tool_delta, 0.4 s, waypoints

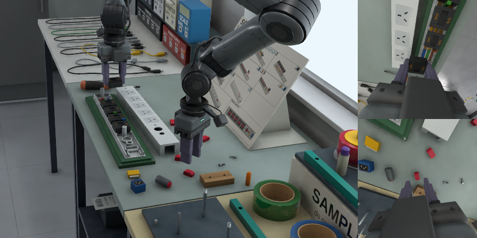R 67 724 1262, 0 100 0, 55 0 84, 34. L -171 698 1672, -1 100 0, -92 0 -39, 43. Base. Camera 786, 2 44 90, 100 -5 0

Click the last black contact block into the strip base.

R500500500500500502500 L510533519500501506490 B500500500
